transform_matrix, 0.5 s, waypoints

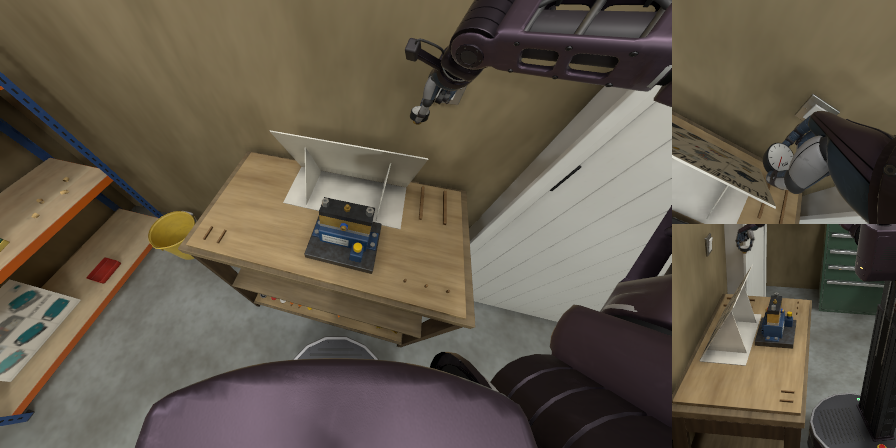R 589 -185 376, 7 16 -98, 94 -35 1, 20, tips 11 17 104, 12 62 105, 5 38 53, -9 36 47, -18 35 43. Base. Head 0 57. Camera 121 -2 653, 54 0 -84, 0 -100 0
matrix: 0.341 0.938 0.069 0.589 0.924 -0.347 0.159 -0.185 0.174 0.010 -0.985 0.376; gripper: 0.020; thumb: 0.011 0.017 0.104; index: 0.012 0.062 0.105; middle: 0.005 0.038 0.053; ring: -0.009 0.036 0.047; little: -0.018 0.035 0.043
base: 0.000 0.000 0.000
head: 0.001 0.997

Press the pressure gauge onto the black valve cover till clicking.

matrix: 0.382 0.922 0.067 0.586 0.908 -0.388 0.157 -0.171 0.171 0.001 -0.985 0.391; gripper: 0.005; thumb: 0.014 0.049 0.093; index: 0.018 0.030 0.093; ring: -0.009 0.035 0.048; little: -0.018 0.035 0.042
head: -0.001 0.997
